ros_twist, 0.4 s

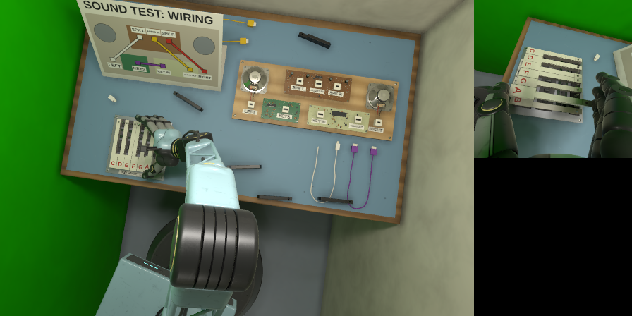R 489 332 81, -17 68 -71, 93 35 11, 152, tips 0 -96 174, 30 89 178, 0 89 178, -30 94 177. Base. Camera 500 14 1205, 6 3 -100, 39 -92 -1

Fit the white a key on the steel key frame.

twist: {linear: {x: -0.016, y: 0.015, z: -0.018}, angular: {x: 0.00, y: 0.00, z: 0.00}}
gripper: {position: 0.152}
thumb: {thumb_x: 0.000, thumb_y: 0.000, thumb_z: 0.000}
index: {index_x: 0.000, index_y: 0.000, index_z: 0.000}
middle: {middle_x: 0.000, middle_y: 0.000, middle_z: 0.000}
ring: {ring_x: 0.000, ring_y: 0.000, ring_z: 0.000}
cmd_vel: {linear: {x: 0.000, y: 0.000}, angular: {z: 0.000}}
